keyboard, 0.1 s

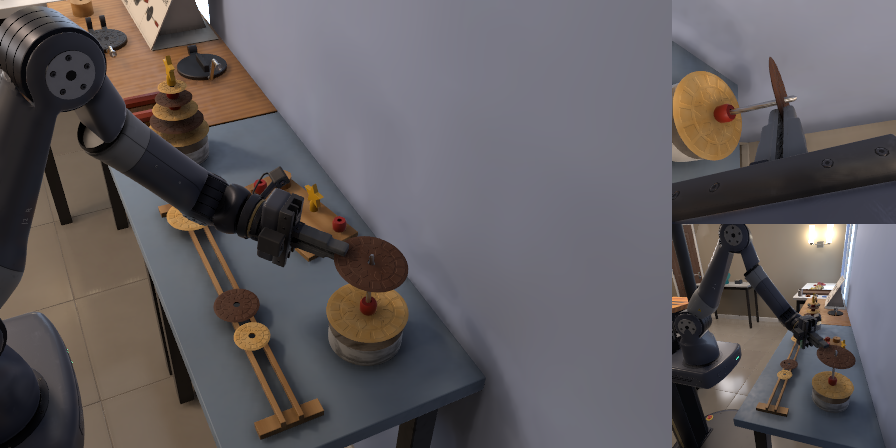R 24 688 744, 93 15 -34, 14 -99 -6, 4. Base. Camera 1745, 2 65 76, 100 -3 0

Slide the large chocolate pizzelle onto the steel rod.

> f10
